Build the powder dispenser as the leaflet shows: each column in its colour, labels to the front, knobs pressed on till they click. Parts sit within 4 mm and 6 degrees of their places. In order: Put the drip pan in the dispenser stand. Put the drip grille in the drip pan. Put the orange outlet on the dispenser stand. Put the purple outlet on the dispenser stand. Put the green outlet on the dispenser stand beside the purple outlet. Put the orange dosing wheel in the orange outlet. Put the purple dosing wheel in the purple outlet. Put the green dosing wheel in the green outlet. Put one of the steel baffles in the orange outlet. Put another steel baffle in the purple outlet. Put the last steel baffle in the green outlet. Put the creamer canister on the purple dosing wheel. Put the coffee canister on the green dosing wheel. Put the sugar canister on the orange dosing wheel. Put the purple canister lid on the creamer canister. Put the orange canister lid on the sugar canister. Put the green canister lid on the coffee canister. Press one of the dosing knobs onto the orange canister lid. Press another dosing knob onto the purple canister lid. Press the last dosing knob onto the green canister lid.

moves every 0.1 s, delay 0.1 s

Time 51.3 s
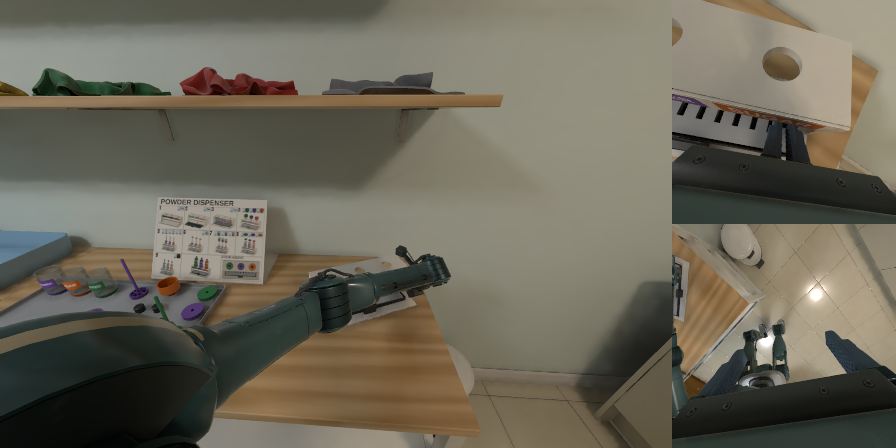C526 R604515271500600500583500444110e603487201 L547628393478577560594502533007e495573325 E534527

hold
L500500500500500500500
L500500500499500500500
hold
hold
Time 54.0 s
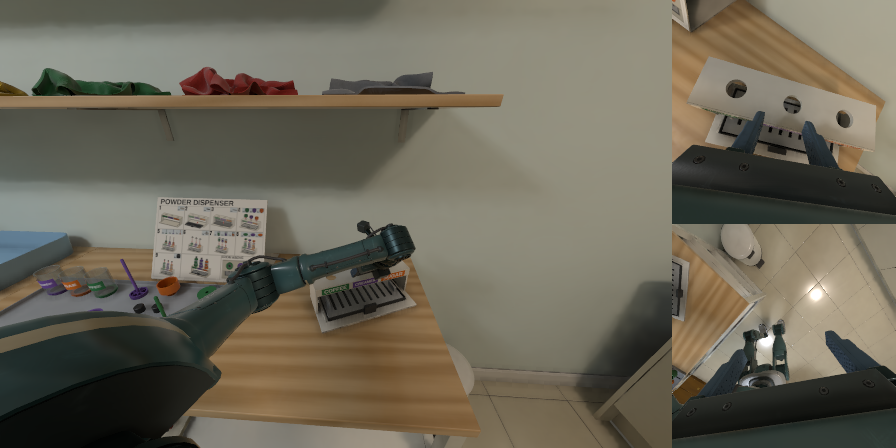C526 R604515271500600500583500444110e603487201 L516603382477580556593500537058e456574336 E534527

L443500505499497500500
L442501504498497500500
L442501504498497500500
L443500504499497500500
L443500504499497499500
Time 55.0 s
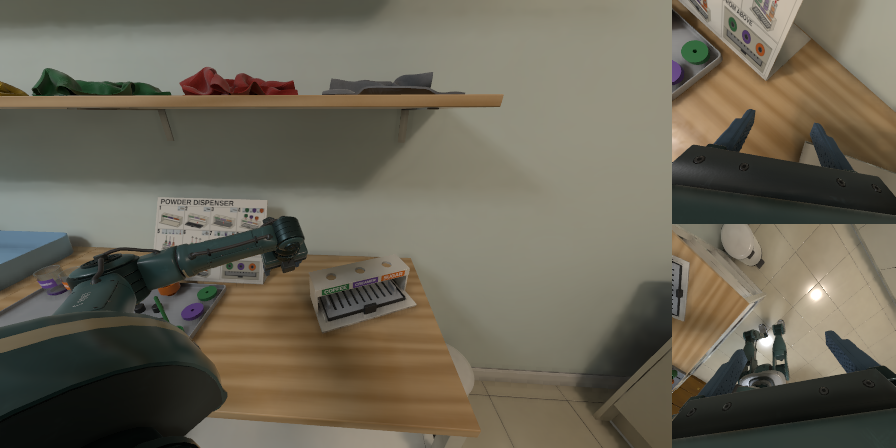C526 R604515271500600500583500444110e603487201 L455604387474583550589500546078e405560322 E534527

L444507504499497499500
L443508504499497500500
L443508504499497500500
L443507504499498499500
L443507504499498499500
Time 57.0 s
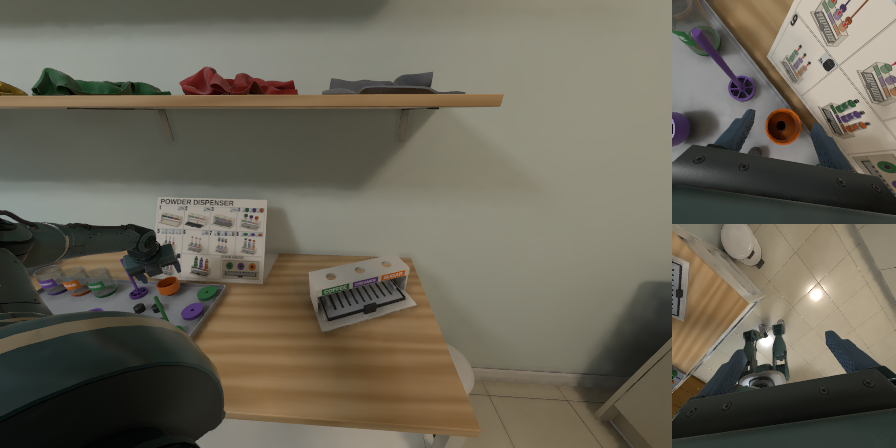C526 R604514271500600500583500444110e603487201 L359617394471587540581500558078e390535306 E534527

L500503500
L501515501500499500500
L503527501
L503530501
L501523501501500500500
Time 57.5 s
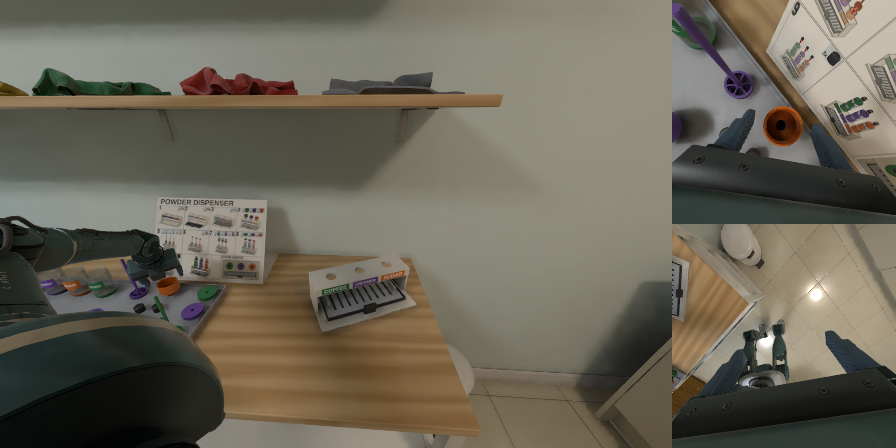C526 R604514271500600500583500444110e603487201 L360623394471587540581500559078e390538308 E534527

L500513500
hold
hold
L500500500500500500476
hold
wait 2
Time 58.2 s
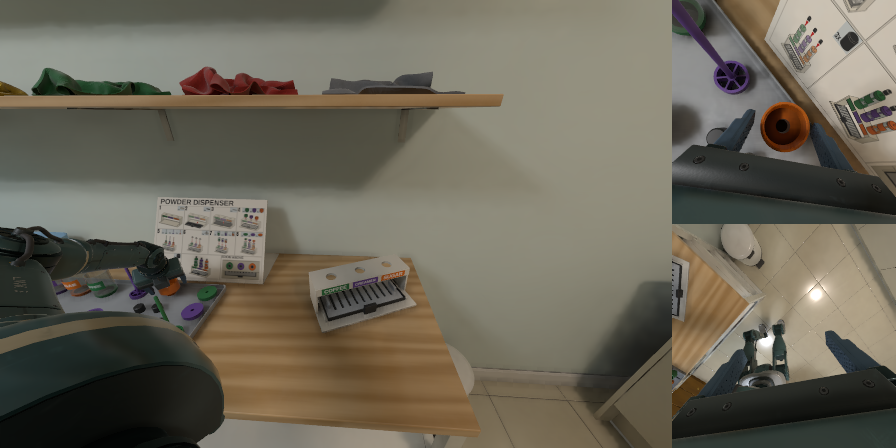C526 R604514271500600500583500444110e603487201 L360629394471587540581500559078e391542309 E534527

hold
hold
hold
hold
L500499500
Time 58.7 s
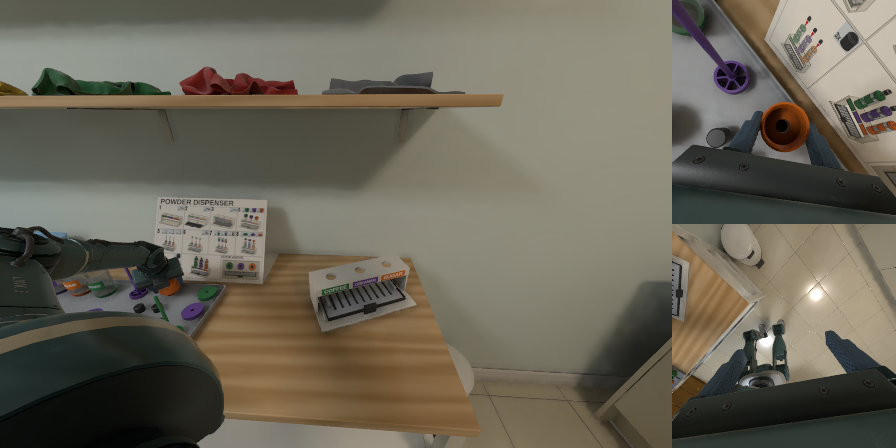C526 R604514271500600500583500444110e603487201 L360629394471587540581500559058e391542309 E534527

L500495500500500500496
L500489500
L500482500
L500478500
L500482500
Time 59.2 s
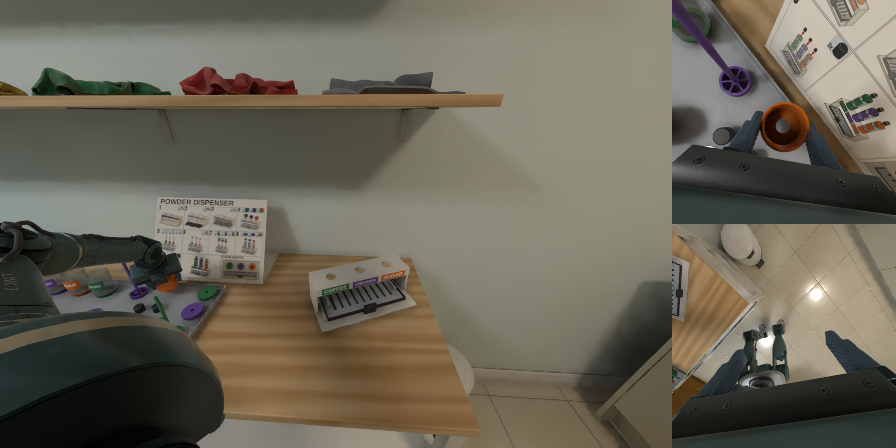C526 R604514271500600500583500444110e603487201 L360624394471587540581500559057e391539308 E534527

L500490500
L500497501
hold
L500500500
hold
L502499500
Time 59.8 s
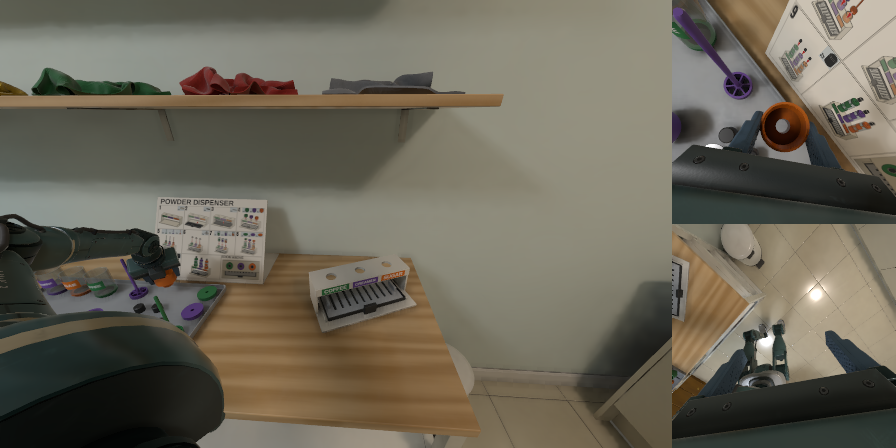C526 R604514271500600500583500444110e603487201 L360620394471587540581500559057e390537307 E534527

L514497500
L529494501499500500500
L543492501
L551490501
L554489502
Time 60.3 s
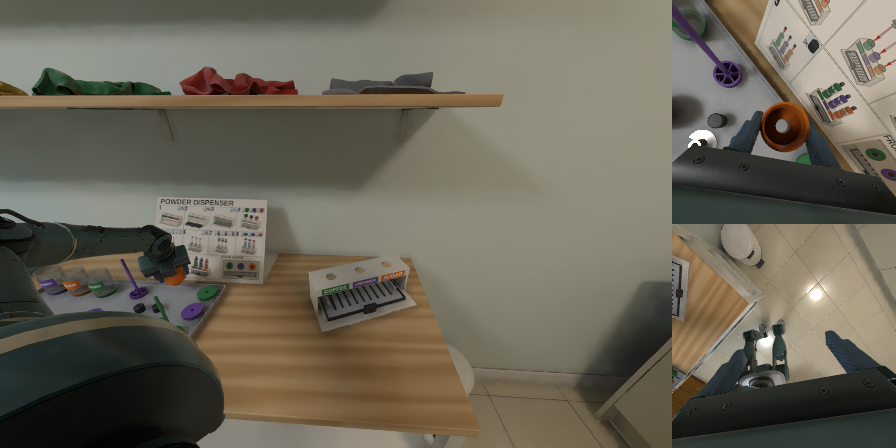C526 R604514271500600500583500444110e603487201 L371618394471587540581500559057e390534306 E534527

L554489502
L555490502
L554489502
L555489502
L554489502
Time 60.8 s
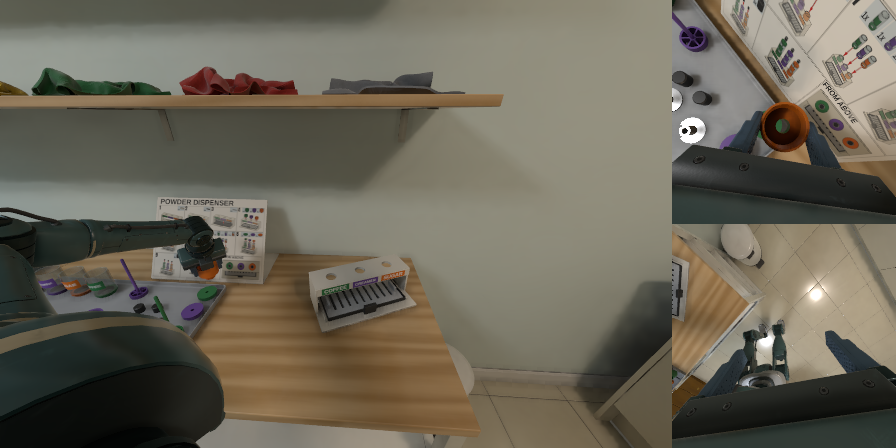C526 R604514271500600500583500444110e603487201 L399612395471587540581500559057e391536308 E534527

L555490502
L555490502
L555489502499502500500
L554489502499505500500e520525519
L555489502500509500500
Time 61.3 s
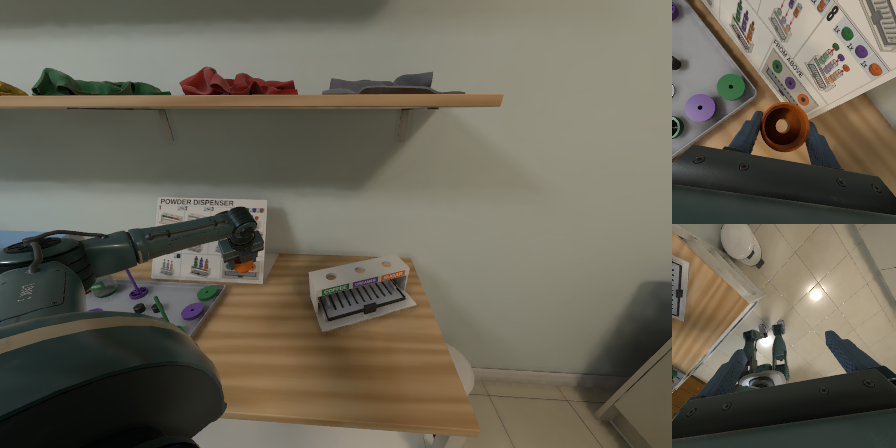C526 R604514271500600500583500444110e603487201 L428606396471587540581500558057e397550316 E534527

L556489502500512500500
L556490502500514500500
L555489503500514500500
L555489503500513500500
L554490503500513499500
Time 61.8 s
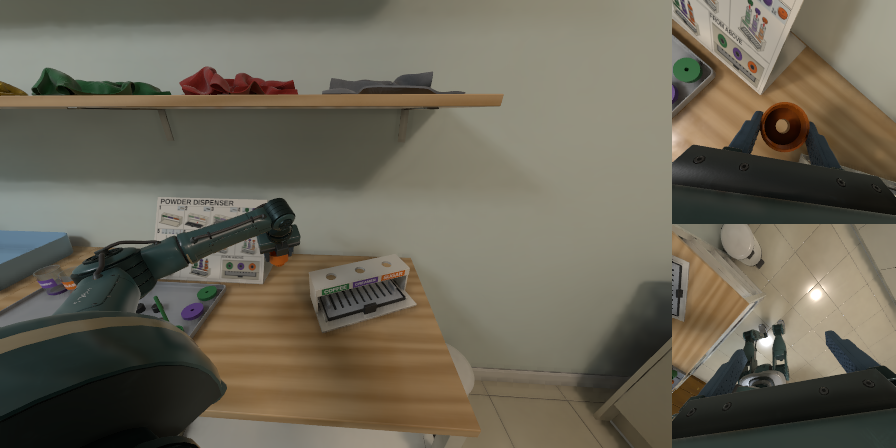C526 R604514271500600500583500444110e603487201 L457600398480587545592501540057e410560326 E534527

L554494502501513500500
L553497502500513500500
L555499502500513500500
L556500502500513499500
L557500502501514499500
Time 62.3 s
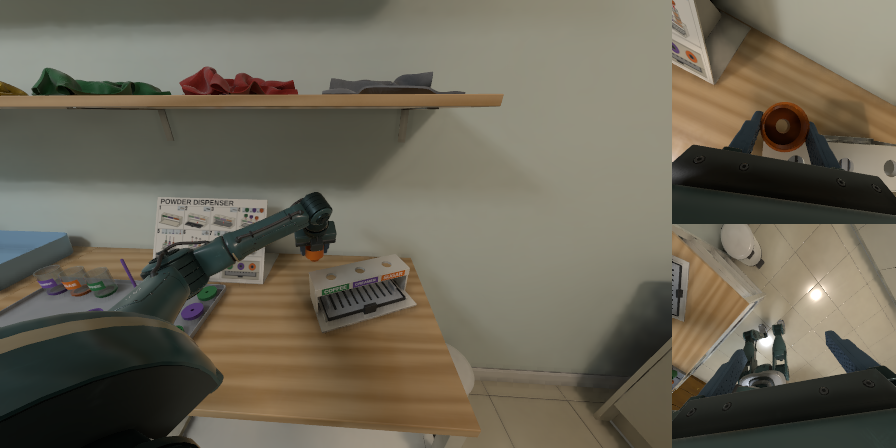C526 R604514271500600500583500444110e603487201 L485597399491587548598501518057e428566334 E534527

L557500502501514500500
L557500502500514500500
L557500502500514500500
L555499502500513499500
L552500501501512499500
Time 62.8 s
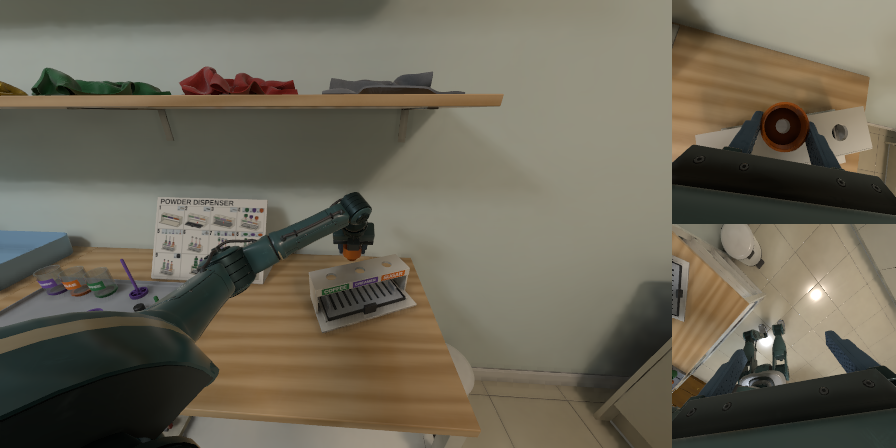C526 R604514271500600500583500444110e603487201 L515597400503587549600501493057e449567339 E534527

L546504501501511500500
L541508501501510500500
L532508501500508500500
L522506501500505500500
L511503500500503499500
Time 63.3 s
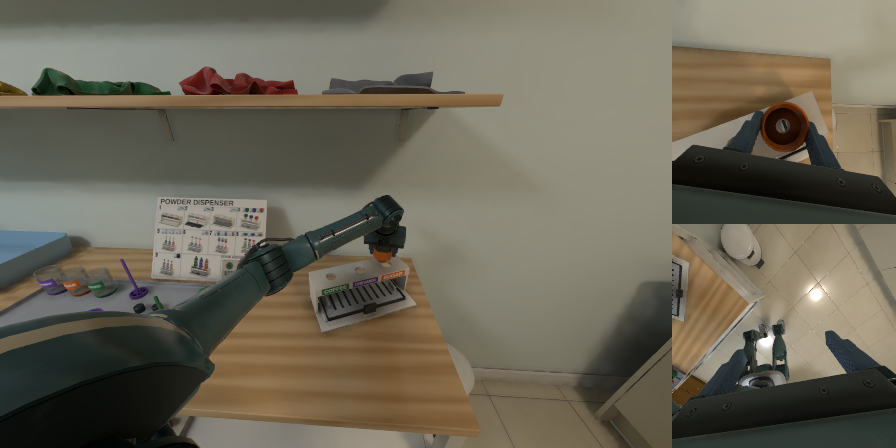C526 R604514271500600500583500444110e603487201 L538600401512587548597501474057e466566338 E534527

L504501500
hold
hold
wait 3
L499501500
L499503500
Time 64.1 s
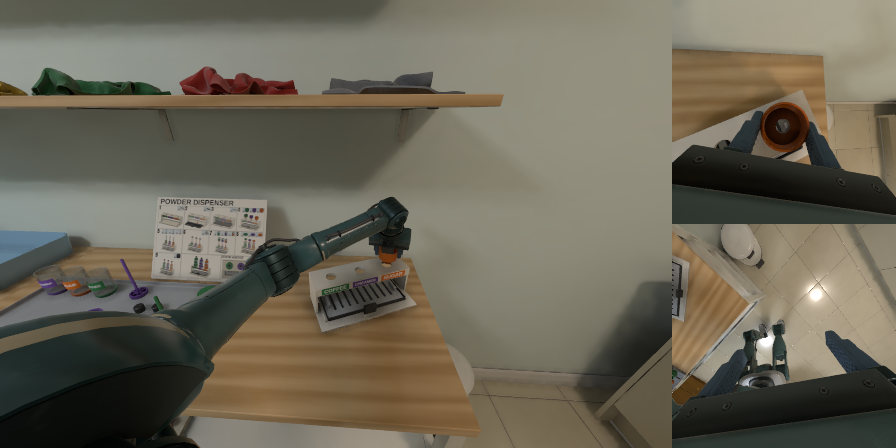C526 R604514271500600500583500444110e603487201 L541601401514587547596500472057e469566338 E534527

L500505500
L500506500
L500507499
L500507500
L500506500
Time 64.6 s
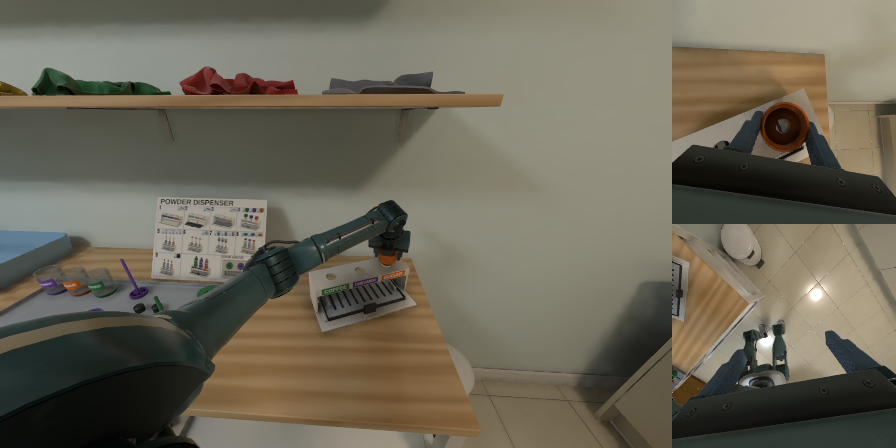C526 R604514271500600500583500444110e603487201 L541603401514587548596500472057e468567338 E534527

L500506500
L500506500
L500505500
L500505500
L500506500
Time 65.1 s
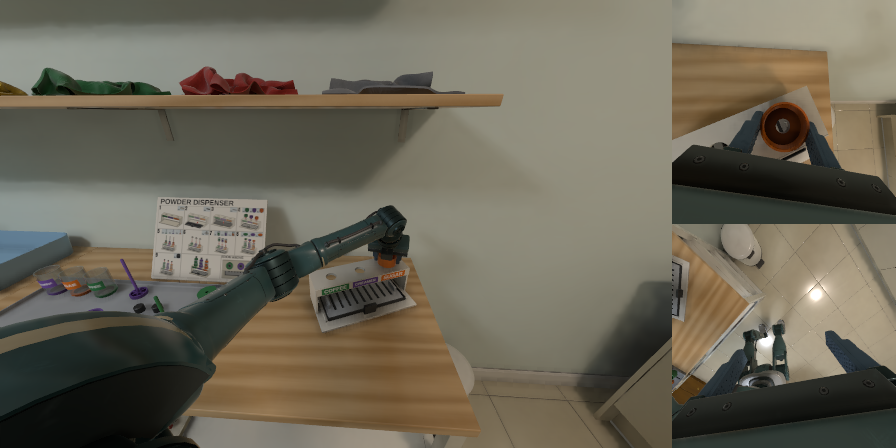C526 R604514271500600500583500444110e603487201 L541606401514587547596500472057e468568337 E534527

L500506500
hold
hold
L500500500500500500500
hold
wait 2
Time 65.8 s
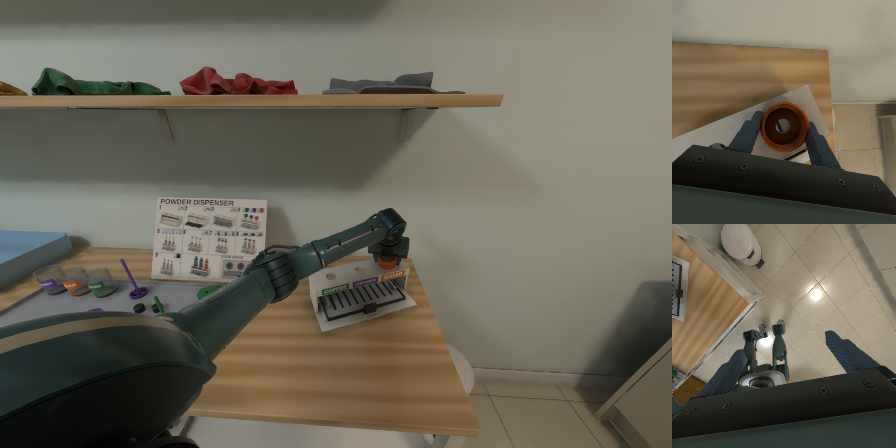C526 R604514271500600500583500444110e603487201 L541608401514587548596500472057e468569337 E534527

hold
L500500500500500500515
hold
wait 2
L499495497
L497485491
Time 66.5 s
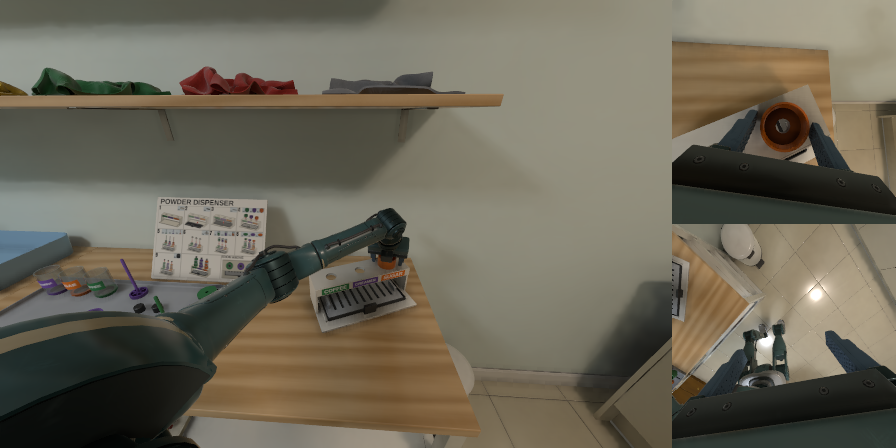C526 R604514271500600500583500444110e603487201 L541608401514587548596500472072e468569337 E534527

L493479487500499500500
L488480488500497501500
L480484491499495501500
L468485493499491500500
L457488493499488500506
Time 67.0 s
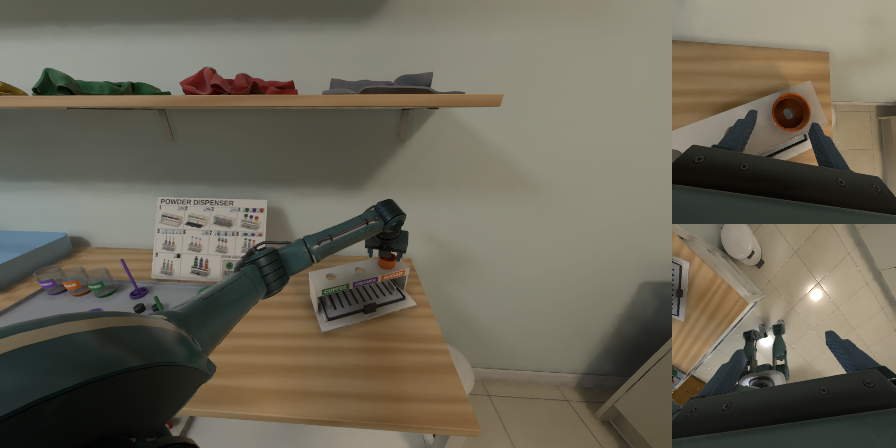C526 R604514271500600500583500444110e603487201 L536599396512587548597500475072e462567338 E534527

L451493493499486500500
L448497492499484500500
L444500491498483500500
L441500490498483501500
L440499490498483501500
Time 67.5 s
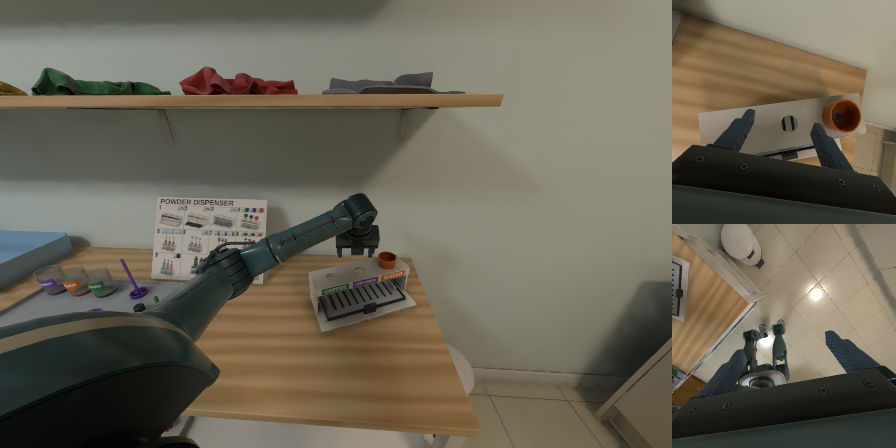C526 R604514271500600500583500444110e603487201 L510595392500587549600500501078e443568337 E534527

L440499490498482500500
L440499490498482500500
L441499490499482500500
L441499490499482500500
L441499489498483500500
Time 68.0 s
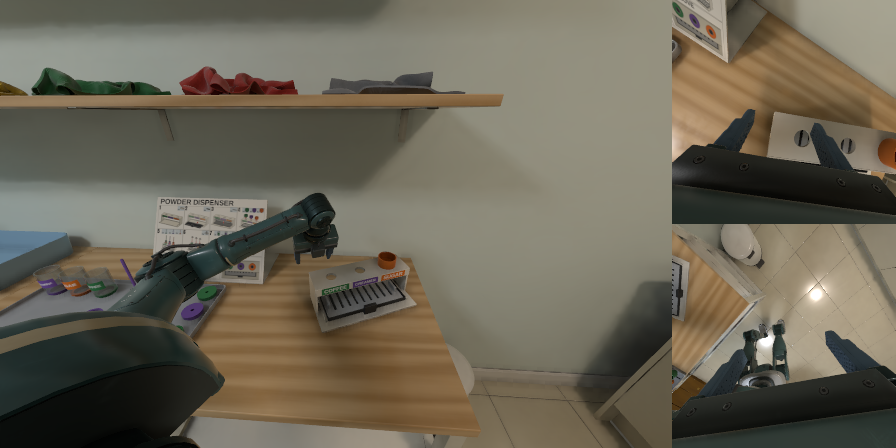C526 R604514271500600500583500444110e603487201 L479595386485589544595500532078e421566331 E534527

L441499489498483500500
L441499489499482499500
L442499490499482499500
L442498489499483500500
L442498489499483500500
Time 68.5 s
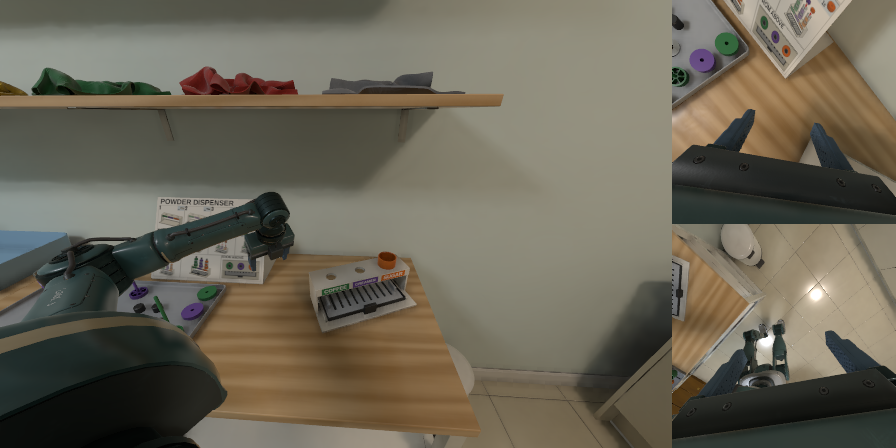C526 R604514271500600500583500444110e603487201 L448594381474590536580500560078e401554319 E534527

L442498489499482499500
L442498489499482499500
L442499489499484499500
L442499489499488499500
L442498490499492500500
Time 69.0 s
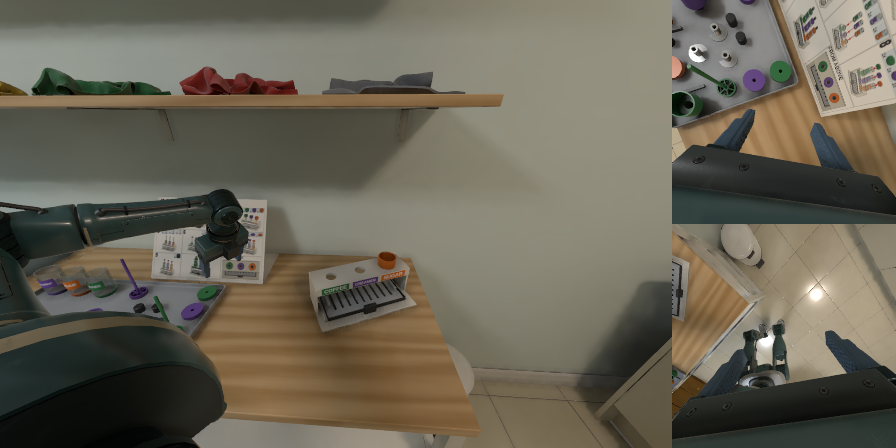C526 R604514271500600500583500444110e603487201 L418593375465590525558500581078e389531304 E534527

L444498490
L448500491500499500500e495481475
L455503492
L457509493
L454515493
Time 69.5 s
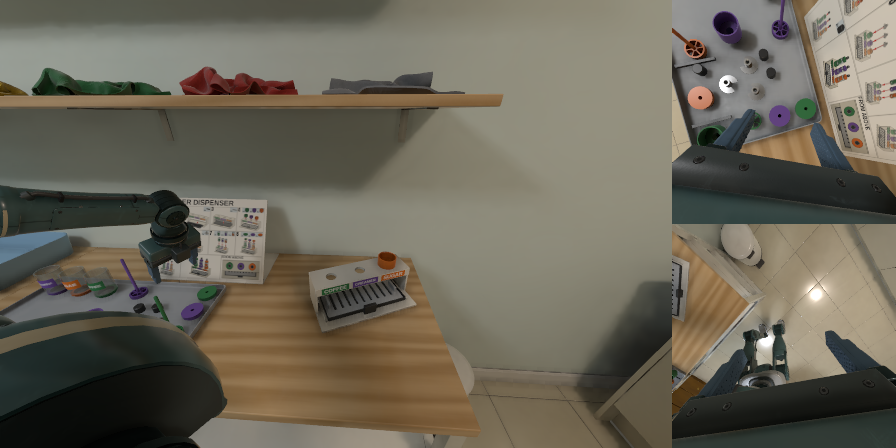C526 R604514271500600500583500444110e603487201 L390593370464591522552500586078e386518291 E534527

L450519492
L448521492
L447521491
L447521491
L447521491
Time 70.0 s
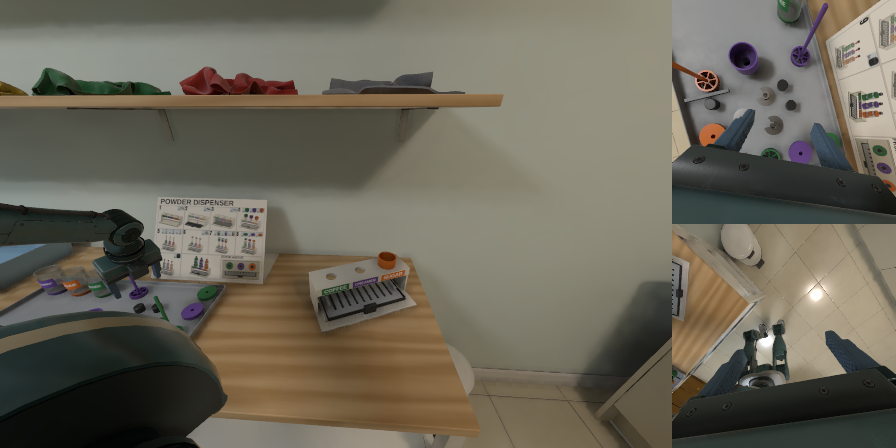C526 R604514271500600500583500444110e603487201 L364603365464591521552500585078e385517287 E534527

L447521491
L449520492
L453519492
L461516493
L471512495501500501500
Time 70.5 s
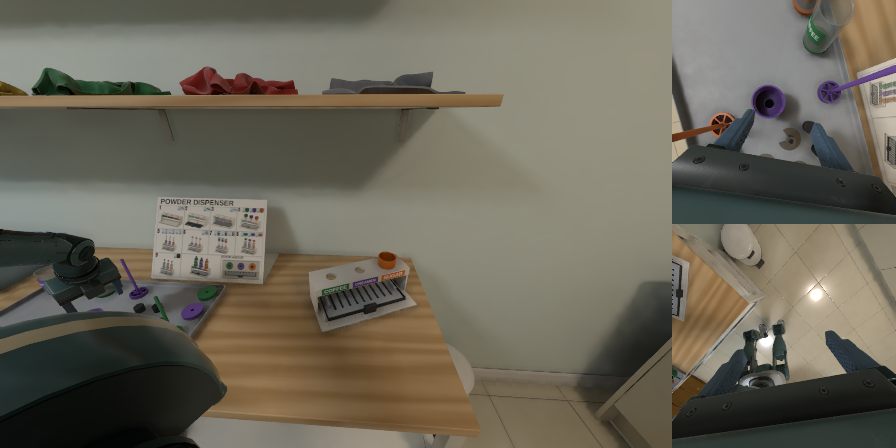C526 R604514271500600500583500444110e603487201 L338614361465591521552500585078e383526289 E534527

L482507498
L492503499
hold
hold
hold
hold
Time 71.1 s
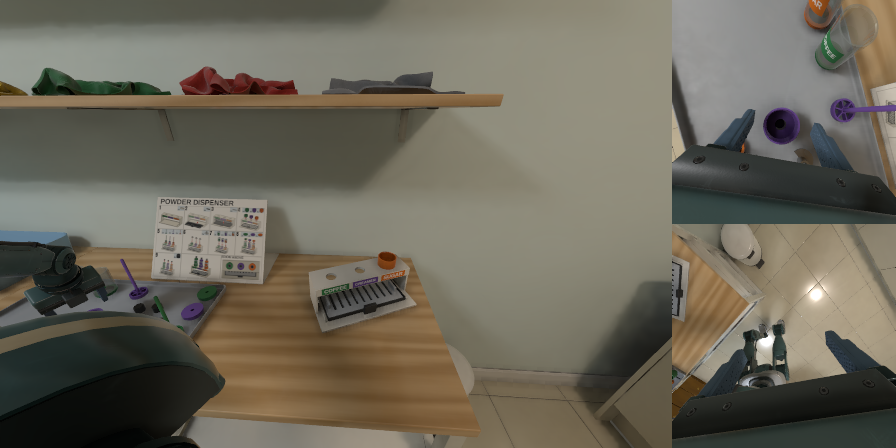C526 R604514271500600500583500444110e603487201 L329617359464591522552500585078e383531291 E534527

L501514499
L502526499
L502529500
L500522500
L500512500
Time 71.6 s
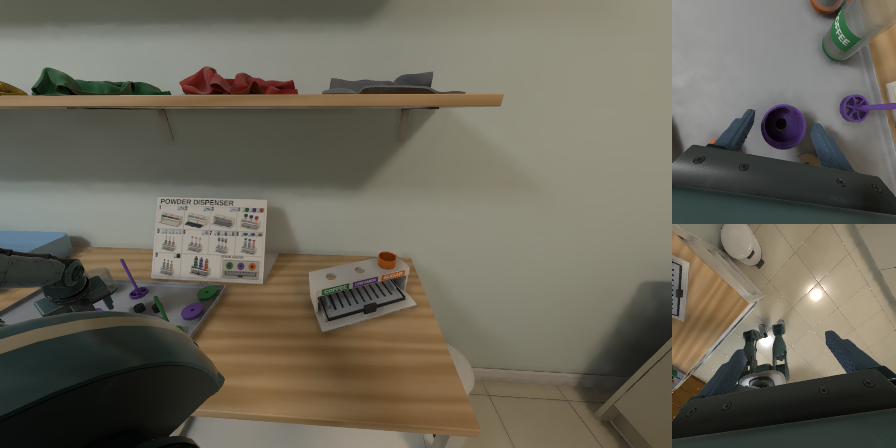C526 R604514271500600500583500444110e603487201 L329627359464591522552500585078e384534294 E534527

hold
hold
L500500500499500500476
hold
L500500500
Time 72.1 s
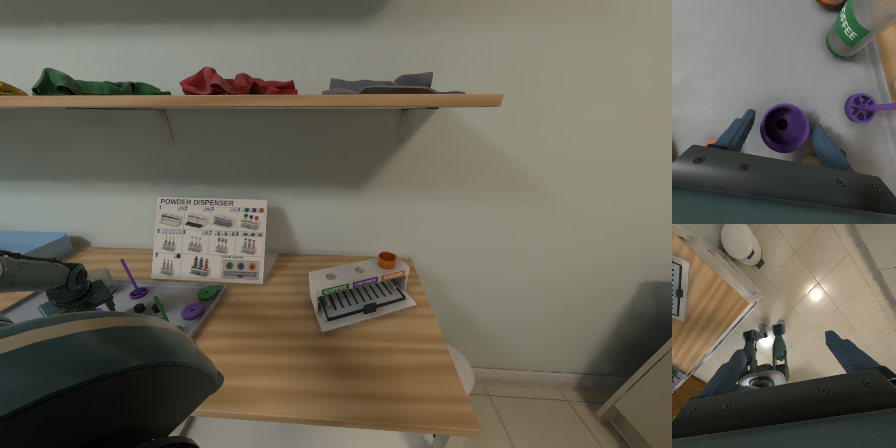C526 R604514271500600500583500444110e603487201 L329629359464591521552501585073e384536296 E534527

hold
hold
hold
L500499500
L500495500500500500497
L500489500
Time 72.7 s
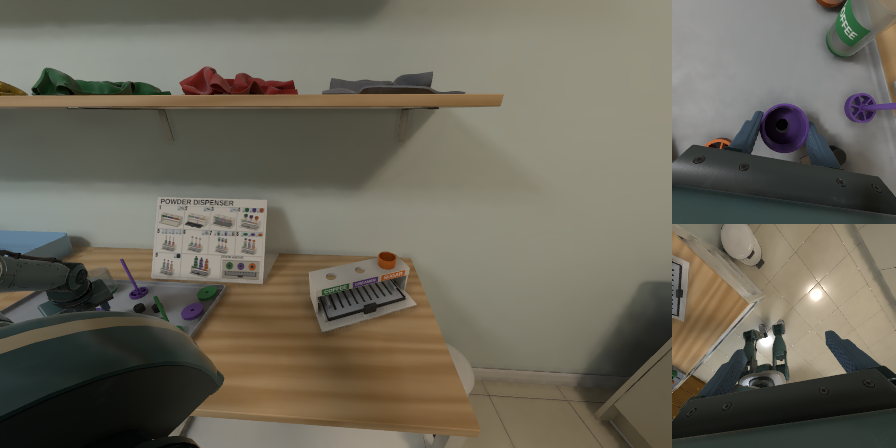C526 R604514271500600500583500444110e603487201 L330628359464591521552501585057e384536296 E534527

L499482500
L500479499
L500483499
L500491500
L500497500
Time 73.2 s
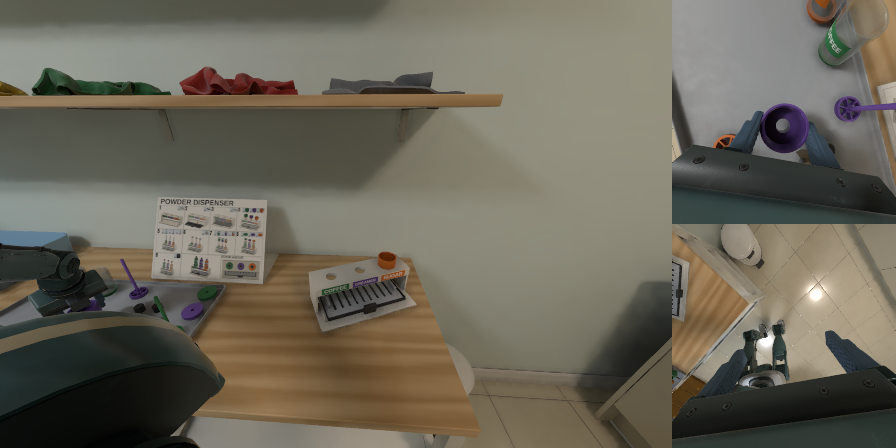C526 R604514271500600500583500444110e603487201 L329620359464591521552501585057e383532292 E534527

hold
hold
hold
L513498508501504500500
L526495516501509499500
L539493522500513500500
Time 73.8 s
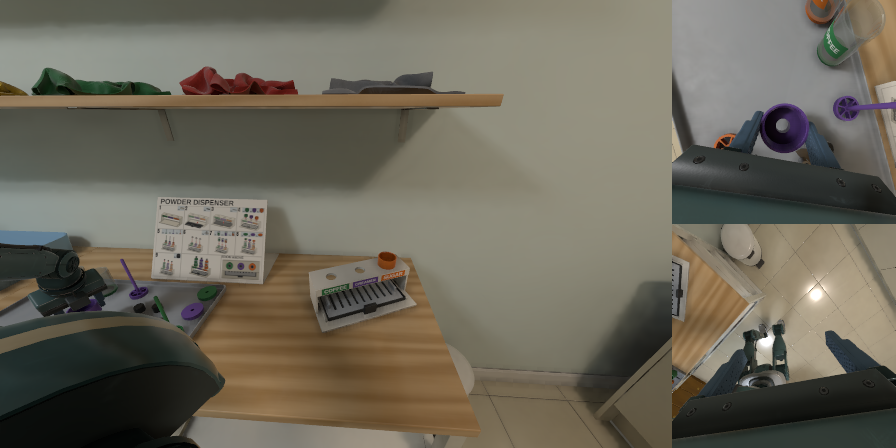C526 R604514271500600500583500444110e603487201 L331619360464591523554500584057e383531291 E534527

L546492524499515500500
L551492526500516500500
L551491525500516500500
L551491524500516500500
L552491523500516500500
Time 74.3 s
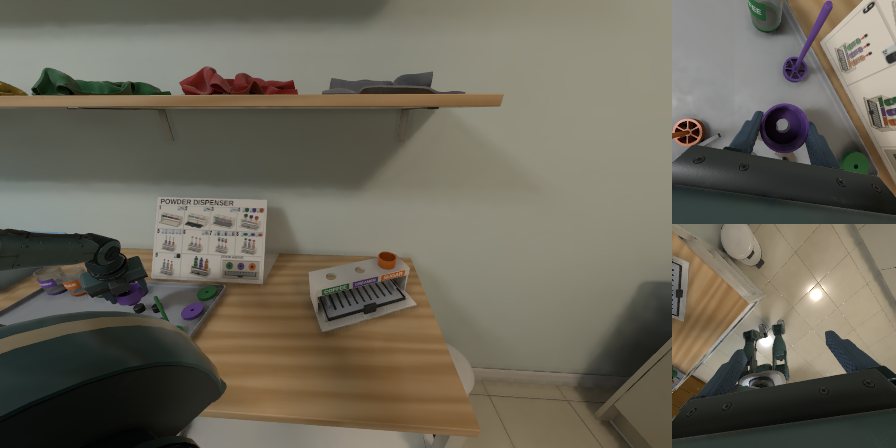C526 R604514271500600500583500444110e603487201 L354615372472591531574500568057e384528292 E534527

L553492522500516500500
L554492521500516500500
L554492520500516500500
L554492518500516499500
L554492517500516499500
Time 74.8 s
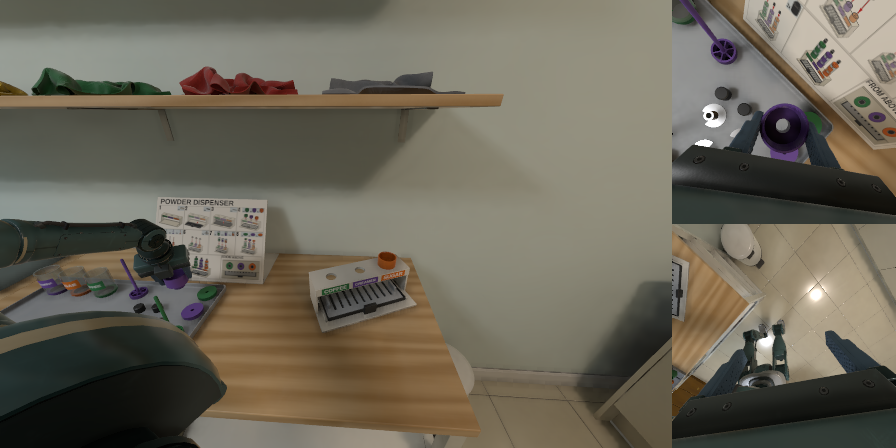C526 R604514271500600500583500444110e603487201 L382611384481591537590501543057e385529295 E534527

L554491516501517500500
L555491514501516500500
L555491513500516500500
L556492512500516500500
L556492511500517500500
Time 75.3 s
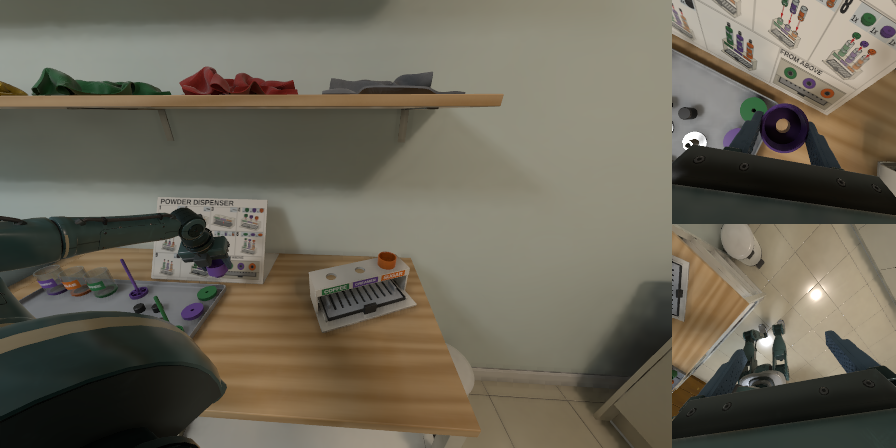C526 R604514271500600500583500444110e603487201 L410606392493591542599500516057e387534302 E534527

L556492509500516500500
L556492508500515499500
L556492506500512499500
L556492505500508500500
L556492504500504500500
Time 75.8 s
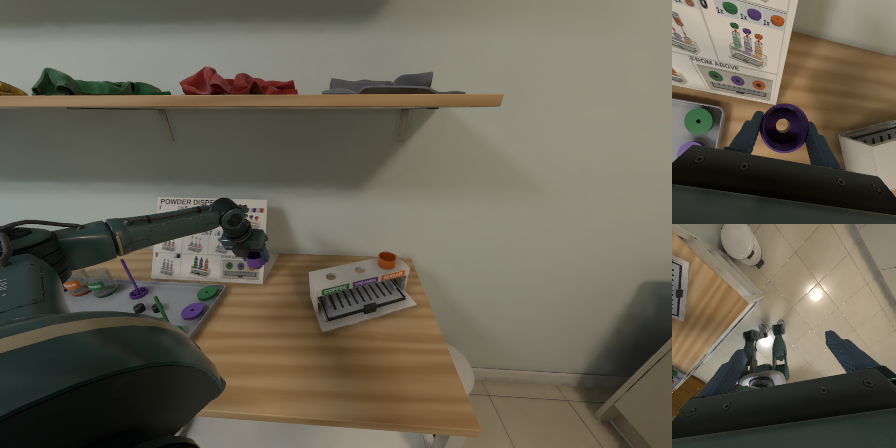C526 R604514271500600500583500444110e603487201 L440602397505591542599500488057e394544313 E534527

L555492503e527518526
L554492502e530514526
L554492501
L555496499
L556498498
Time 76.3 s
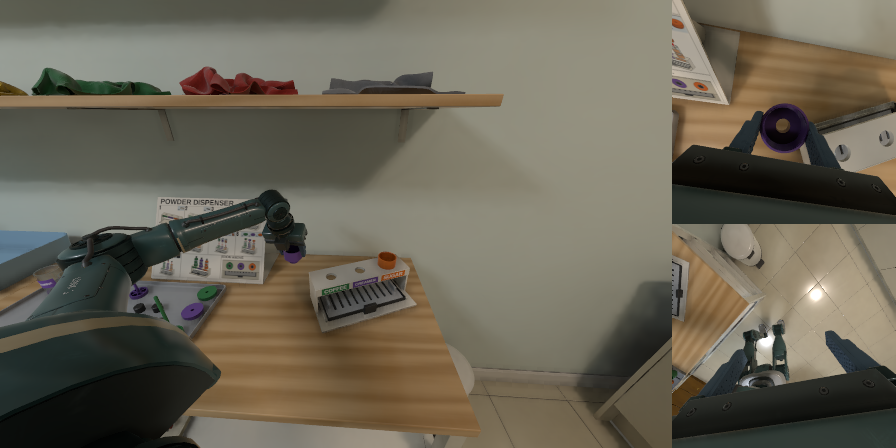C526 R604514271500600500583500444110e603487201 L469598398506591542599500485057e408553326 E534527

L555500497
L555500496
L554501494
L553501493
L548505493
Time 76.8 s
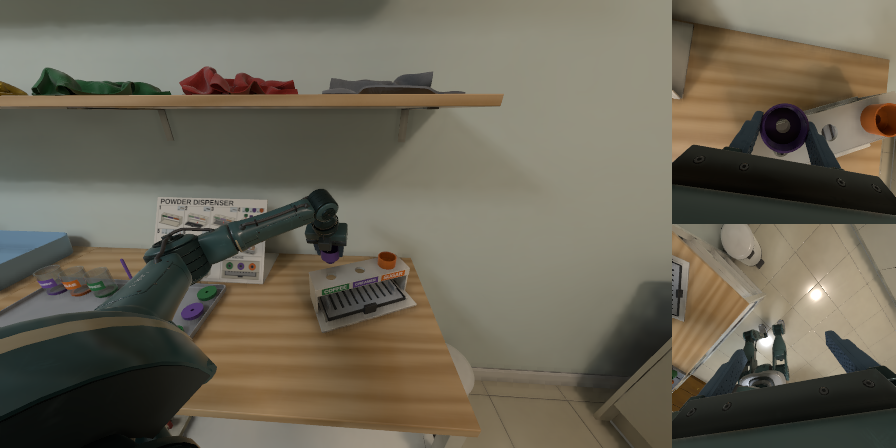C526 R604514271500600500583500444110e603487201 L498598396506591542599500485057e430559336 E534527

L542508494
L532509495
L522506496
L511503498
hold
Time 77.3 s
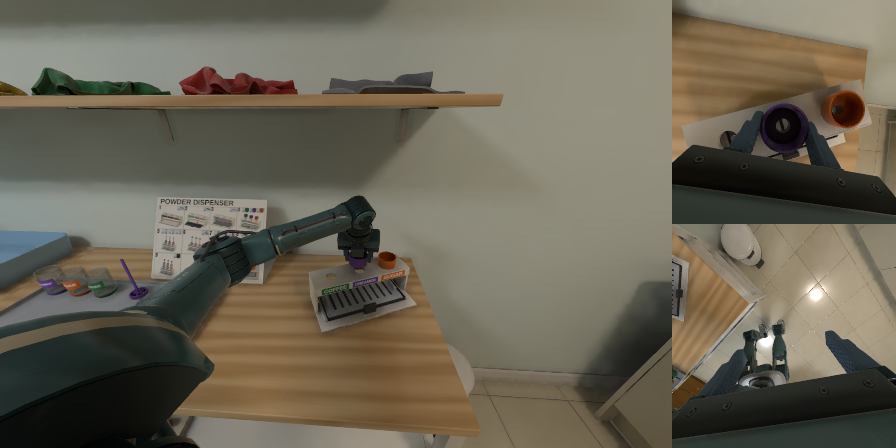C526 R604514271500600500583500444110e603487201 L517601393506591542599500485057e446562340 E534527

hold
hold
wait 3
L500501500
L500503500
L499506500
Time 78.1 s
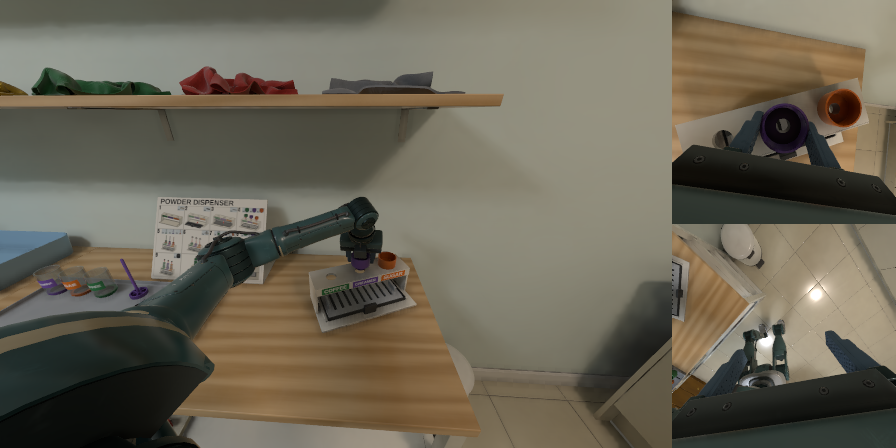C526 R604514271500600500583500444110e603487201 L518601393507591542599500485057e447562340 E534527

L499506500
L500506500
L500506500
L500506500
L500506500
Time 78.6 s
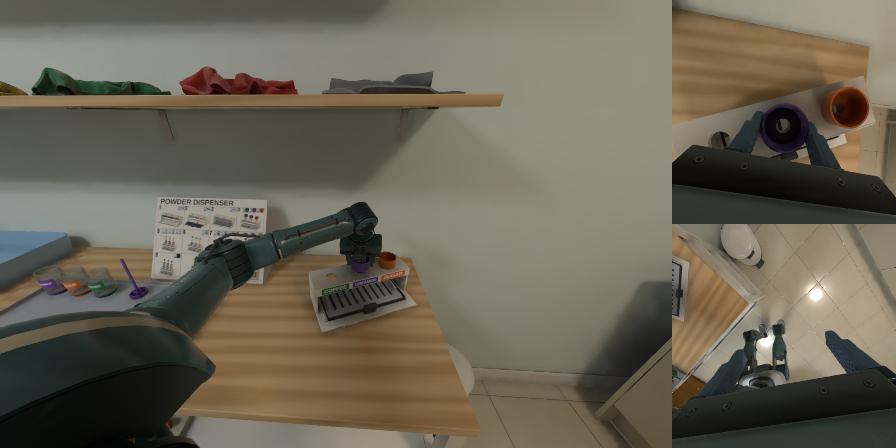C526 R604514271500600500583500444110e603487201 L518605393507591542599500485057e446564339 E534527

L500506500
L500506500
L500505500
L500506500
L500506500
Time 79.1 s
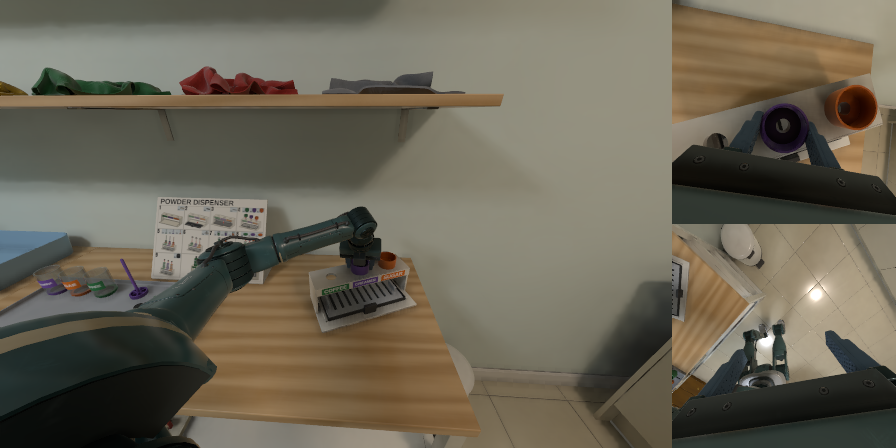C526 R604514271500600500583500444110e603487201 L518607393507591542599500485057e446565339 E534527

hold
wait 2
L500502500
L500501500499500500515
L500500500
hold
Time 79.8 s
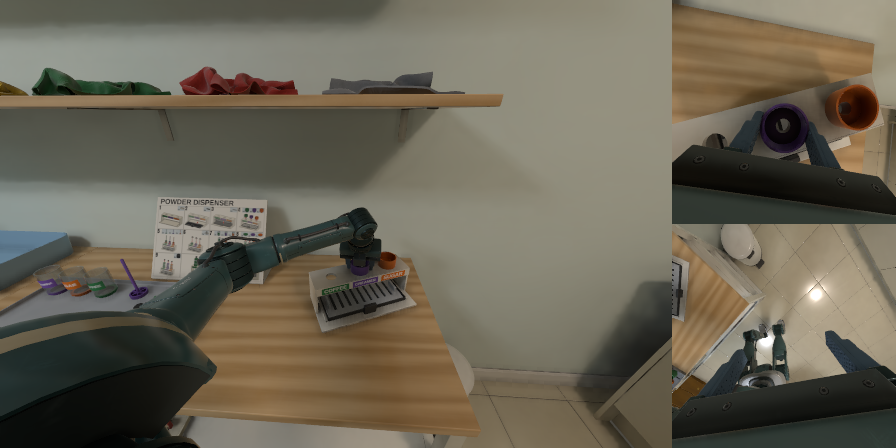C526 R604514271500600500583500444110e603487201 L518608393506591542599500485058e446565339 E534527

hold
L500498499
L499488494
L497478490
L493478490500499500500
